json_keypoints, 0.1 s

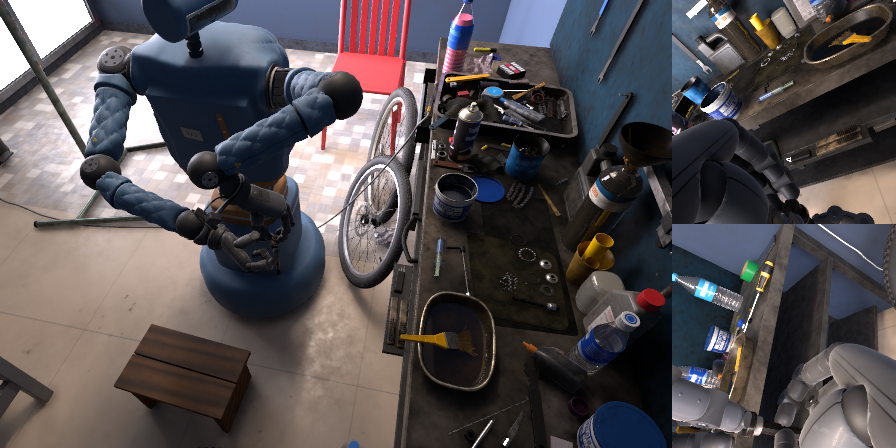R 505 312 87, -42 91 3, 81 39 -44, 0, tips 18 36 107, 24 52 109, 6 45 63, -14 43 56. L 508 307 142, 1 0 -100, 35 -94 0, 8, tips 17 -35 123, 25 -61 125, 6 -58 123, -13 -42 58. Camera 1057 563 876, -63 -13 -76, -20 98 0
{"right": {"points": [556.1, 203.6, 83.2, 497.2, 308.3, 91.4, 513.4, 316.2, 82.6], "thumb": [17.5, 36.4, 107.5], "index": [24.4, 52.5, 108.7], "middle": [5.6, 45.0, 63.4], "ring": [-13.6, 43.0, 56.4]}, "left": {"points": [507.5, 307.4, 262.2, 513.0, 294.0, 142.2, 503.2, 320.6, 142.1], "thumb": [16.5, -34.8, 123.3], "index": [24.8, -61.5, 125.0], "middle": [5.6, -57.9, 123.4], "ring": [-13.5, -42.3, 58.3]}}

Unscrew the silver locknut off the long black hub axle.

{"right": {"points": [556.5, 203.4, 83.5, 497.7, 308.2, 91.7, 513.8, 316.0, 82.9], "thumb": [22.8, 51.2, 102.2], "index": [23.4, 33.5, 89.7], "ring": [-13.5, 43.1, 56.4]}, "left": {"points": [508.1, 307.0, 262.1, 513.0, 294.4, 142.2, 503.9, 319.2, 142.1], "thumb": [17.1, -35.6, 123.4], "index": [24.8, -59.5, 124.4], "middle": [5.6, -58.4, 123.5], "ring": [-13.5, -42.1, 59.4]}}
